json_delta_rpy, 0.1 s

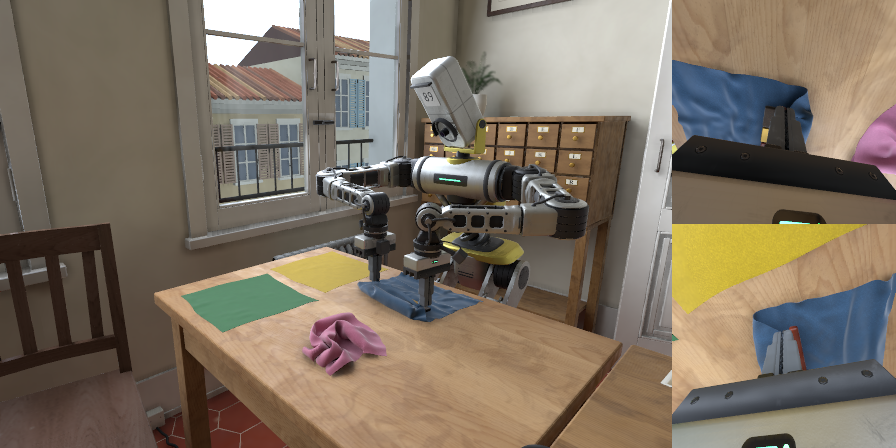R 418 -40 779, 0 0 -100, -98 19 0, 2. L 457 158 781, 0 0 -100, 98 -19 0, 2. Base. Camera 1269 690 1210, -67 -70 -24, -72 69 -1

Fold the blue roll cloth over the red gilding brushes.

{"right": {"position": {"x": -2.5, "y": 0.4, "z": -0.9}, "grip": 0.00}, "left": {"position": {"x": -2.0, "y": 0.5, "z": 0.1}, "grip": 0.00}}
